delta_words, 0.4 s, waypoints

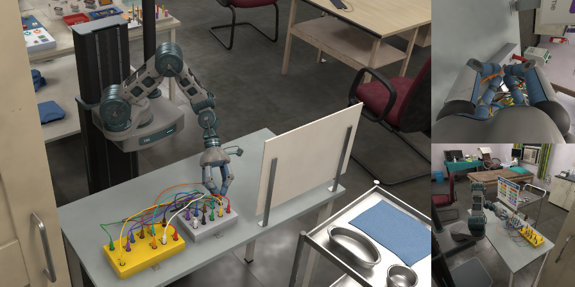R 71 1223 1356, 17 64 -75, -58 -55 -60, 13, tips 0 -19 157, 15 0 155, 0 13 155, -17 0 156. Base. Camera 1289, 3 60 80, 100 -5 0

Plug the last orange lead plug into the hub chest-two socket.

R right 0 tipaway 0 open 4t500499500i504500501m500505501r499500500 B500500500
